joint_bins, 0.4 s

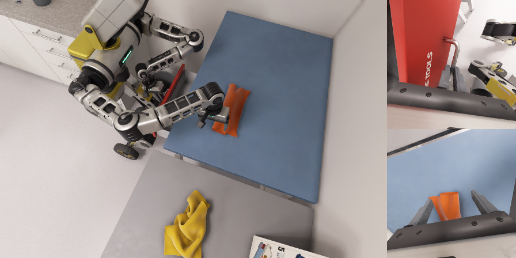R joints 105 23 -92 68 -84 93 -46, 566 -136 957, 14 0 -99, -99 0 -14, 91. L joints 88 4 -114 138 56 -92 49, 236 21 755, 38 0 -93, -93 0 -38, 10. Torso joints 290. Base. Camera 597 -541 1719, -12 42 -90, 94 34 3

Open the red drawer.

128 128 128 128 128 128 128 212 119 131 143 133 162 143 125 0 127 128 128 128
